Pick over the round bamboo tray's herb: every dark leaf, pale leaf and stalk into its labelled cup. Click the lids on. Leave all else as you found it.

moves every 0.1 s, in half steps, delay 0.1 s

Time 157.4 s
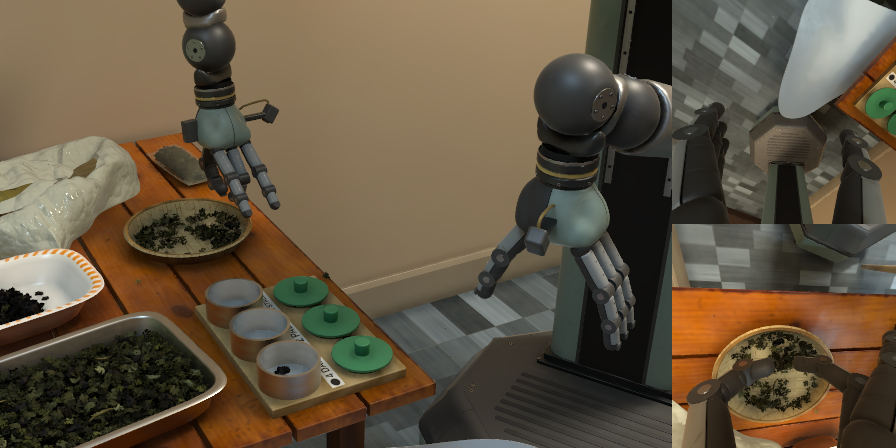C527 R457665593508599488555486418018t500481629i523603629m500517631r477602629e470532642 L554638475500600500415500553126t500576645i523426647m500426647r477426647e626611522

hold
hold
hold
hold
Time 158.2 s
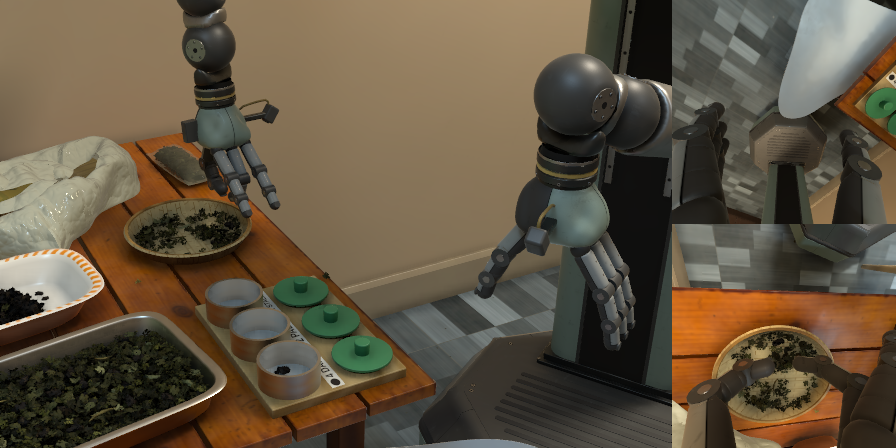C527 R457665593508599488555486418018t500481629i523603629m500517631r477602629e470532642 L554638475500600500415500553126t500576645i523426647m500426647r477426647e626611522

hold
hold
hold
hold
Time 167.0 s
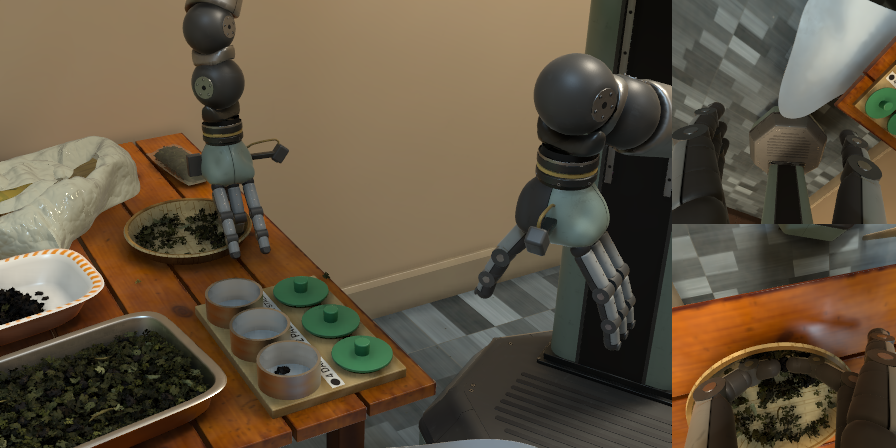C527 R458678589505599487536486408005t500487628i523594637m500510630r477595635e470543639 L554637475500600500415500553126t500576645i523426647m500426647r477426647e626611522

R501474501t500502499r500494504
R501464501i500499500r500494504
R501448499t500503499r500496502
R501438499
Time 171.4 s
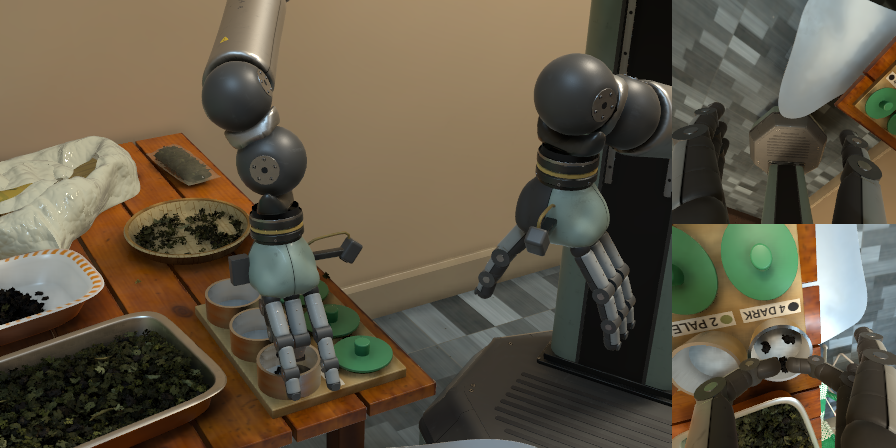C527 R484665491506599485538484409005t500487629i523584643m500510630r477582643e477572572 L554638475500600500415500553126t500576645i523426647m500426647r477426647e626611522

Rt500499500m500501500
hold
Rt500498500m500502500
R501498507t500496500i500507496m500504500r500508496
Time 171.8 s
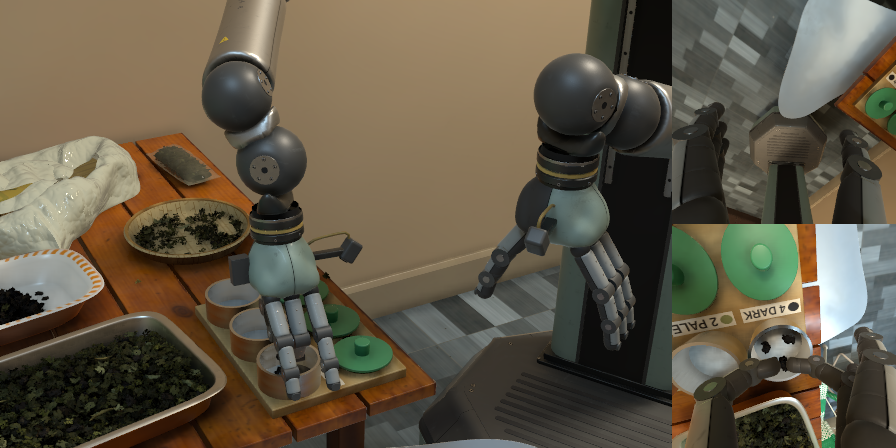C527 R484665491506599485538484409006t500487629i523584643m500510630r477582643e477572572 L554638475500600500415500553126t500576645i523426647m500426647r477426647e626611522

R488494534503498500500t500495500i500513492m500506501r500514492
R474488565i500513491r500516490e474482548
R461486591503500503500i500510493r500512491
R453486610503498503500r500507494
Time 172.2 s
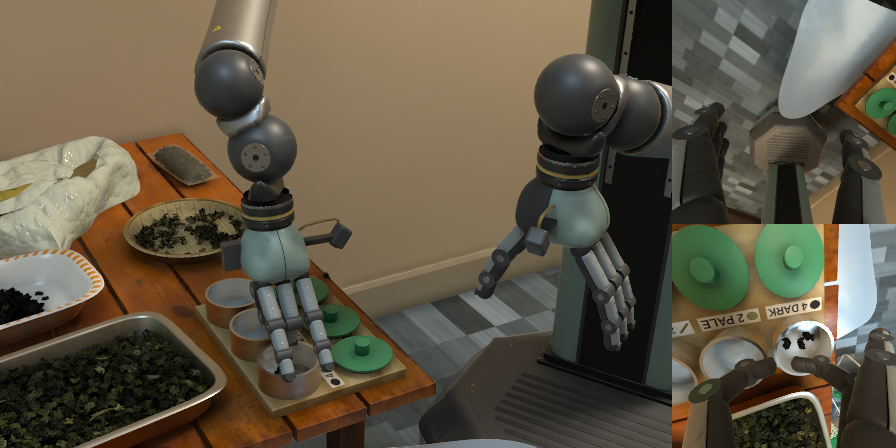C527 R480664500506599486539485409015t500483629i523595635m500516630r477596635e474570578 L554637475500600500415500553126t500576645i523426647m500426647r477426647e626611522

R451490615504498501500i500505496r500504496
R451494615
R453496613504498501500i500504496r500504496
R451496615504498501500i500504497
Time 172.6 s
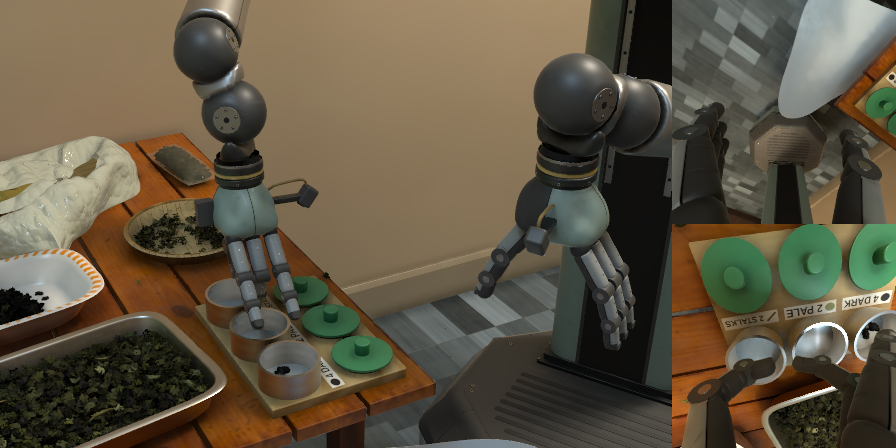C527 R469663525504599489540488409017t500482629i523599632m500516631r477598633e468565599 L554638475500600500415500553126t500576645i523426647m500426647r477426647e626611522

R453496613504498501500
R452496614504498501500i500504496
R451496615504498501500i500502498r500507494
R451498615504498501500
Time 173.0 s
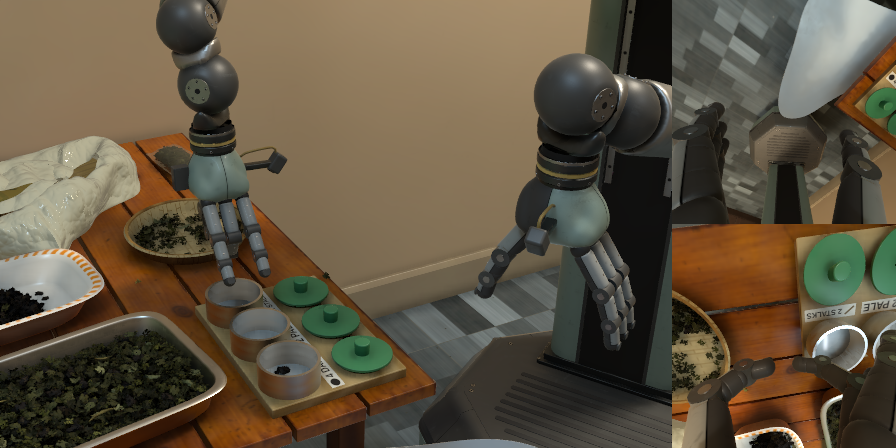C527 R458662549503600492541491409017t500482629i523602630m500516631r477598633e466556618 L554638475500600500415500553126t500576645i523426647m500426647r477426647e626611522

R452502614r500504496
R453504613504500501500
R452504614504498501500
R452506608504498501500r500503497
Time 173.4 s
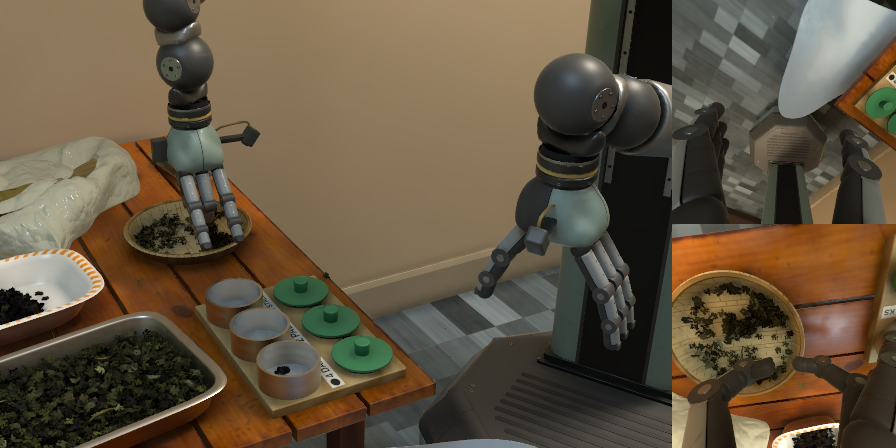C527 R447663574502600495542494409017t500482629i523603629m500516631r477600632e467545631 L554637475500600500415500553126t500576645i523426647m500426647r477426647e626611522

R461506594r500504496
R472504569501500501500r500504496
R484500538r500504496
Rr500504496
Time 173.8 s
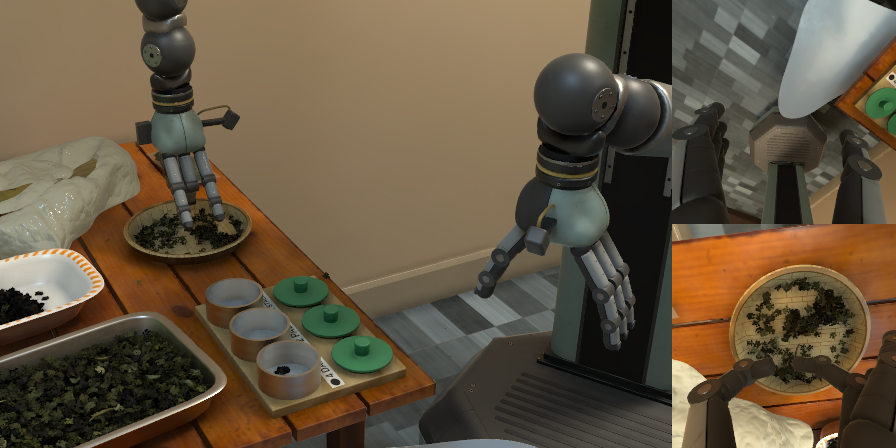C527 R439665592502600497543496410017t500482629i523603629m500516631r477599633e469539637 L554637475500600500415500553126t500576645i523426647m500426647r477426647e626611522

R501498501r500504496
hold
R501502499t500502500m500498500
R496518496
R490536493t500504498i500498502m500494497r500503497
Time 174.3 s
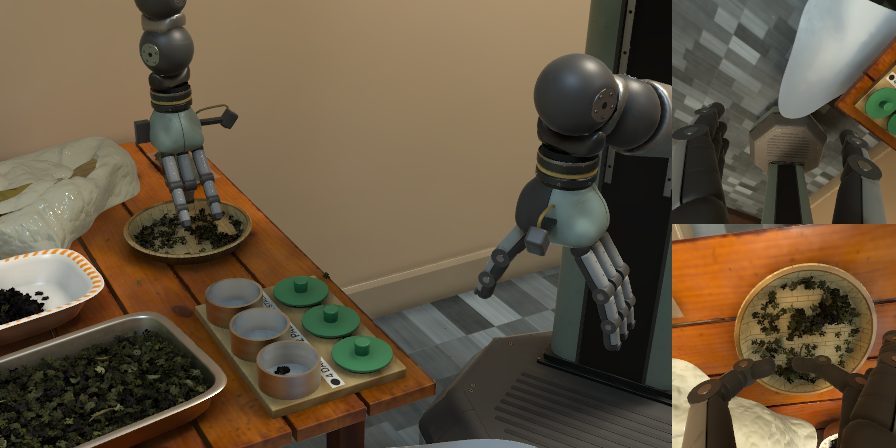C527 R439665593502600497543496410017t500482629i523603629m500516631r477598633e469539638 L554638475500600500415500553126t500576645i523426647m500426647r477426647e626611522

R492542494t500501500i500500501m500499500r500504496
R494538497
R501526501t500504498i500498501m500493497r500503497
R506514503t500500501i500500499m500500501r500505496
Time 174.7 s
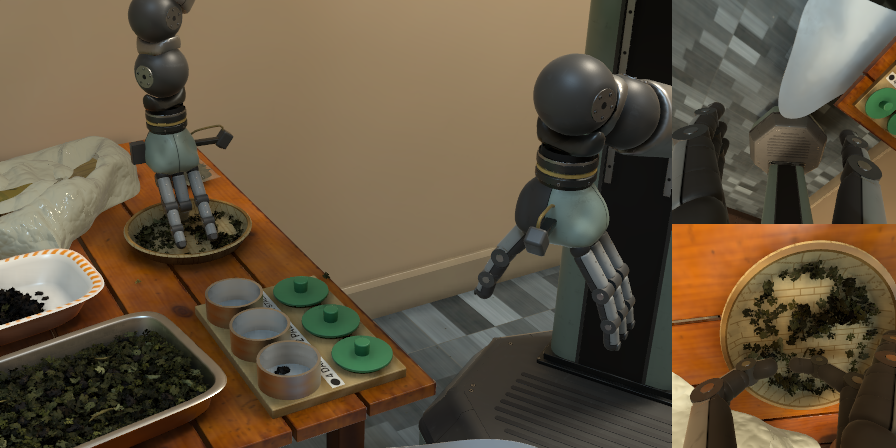C527 R437674591502600497543496410012t500484628i523603629m500513630r477598633e468546634 L554638475500600500415500553126t500576645i523426647m500426647r477426647e626611522

R507506504t500501500i500501499m500499500
R508506503t500505498i500501499m500493497r500503498
R508506503t500500501i500504496m500501501r500503497
R507504501t500502500i500503497m500498500
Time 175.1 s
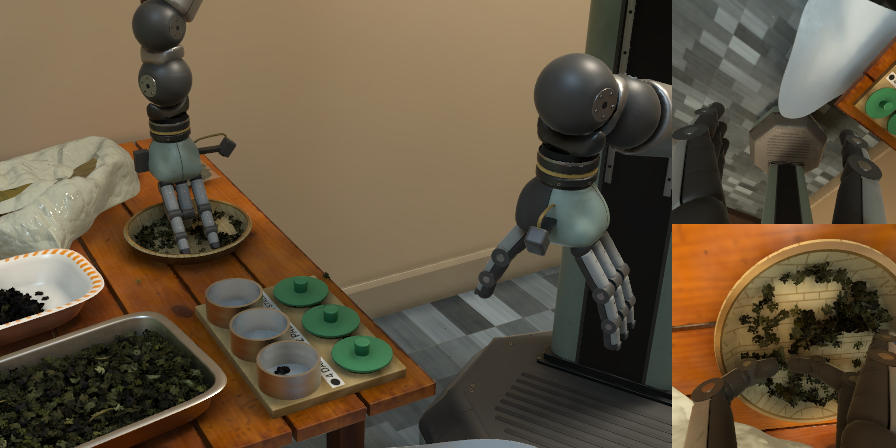C527 R438676592502600497543496410007t500486628i523599633m500510629r477601631e469547633 L554637475500600500415500553126t500576645i523426647m500426647r477426647e626611522

R506504503t500499502i500503498m500505503
R507504504
Rt500499501i500504496
hold
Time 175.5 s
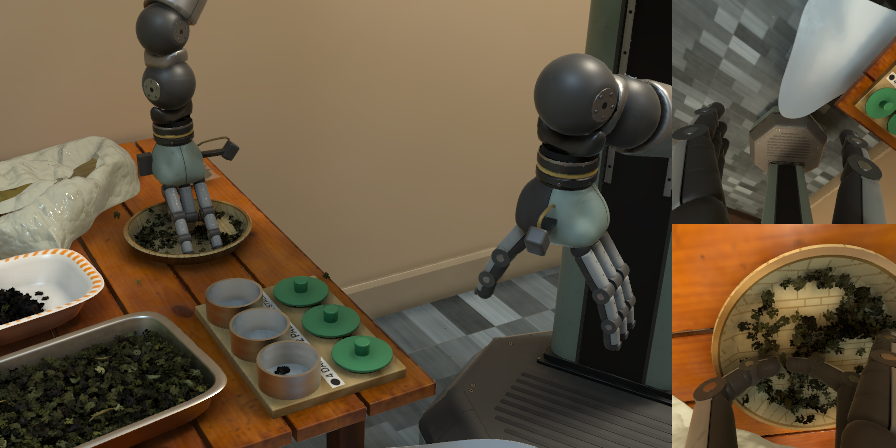C527 R439678593501600497543496410006t500487628i523600632m500511630r477602629e469548634 L554638475500600500415500553126t500576645i523426647m500426647r477426647e626611522

hold
R503498500t500502501m500498500
R503496500t500504501m500495500
R503500500t500504501
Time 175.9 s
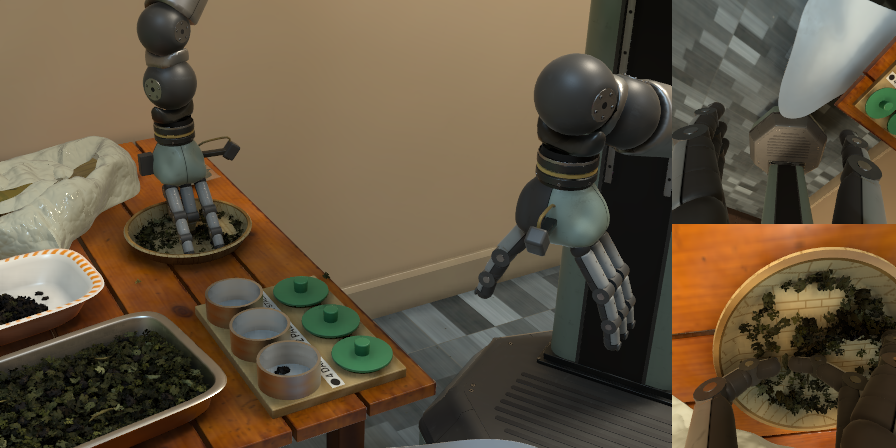C527 R439678593501600497543496410007t500487628i523602629m500512631r477602629e469548634 L554638475500600500415500553126t500576645i523426647m500426647r477426647e626611522

R503504500t500504501m500495500
R503504500t500499500m500499499
Rt500501499i500498502m500495497r500498502
Rt500502498i500495504m500493496r500494505
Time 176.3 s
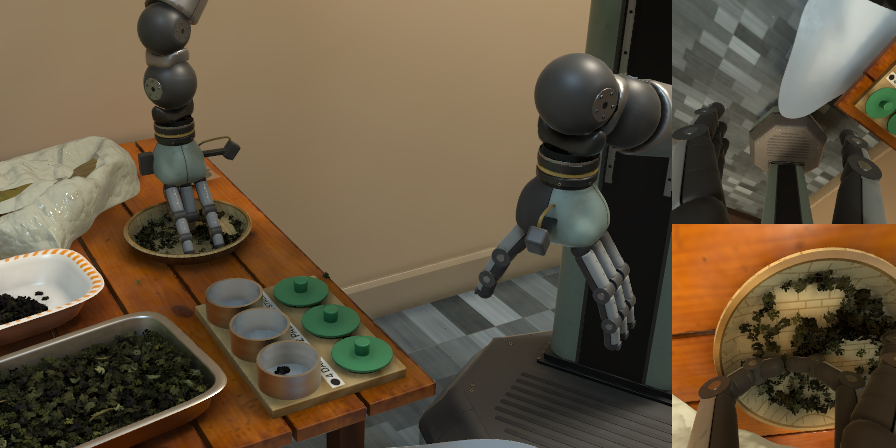C527 R439678593501600497543496410001t500491629i523602629m500509631r477602629e469548634 L554637475499600500415500553126t500576645i523426647m500426647r477426647e626611522

Rt500502499i500494505
Ri500494505m500494497r500494505
Ri500494505r500494505
Ri500494505r500494505
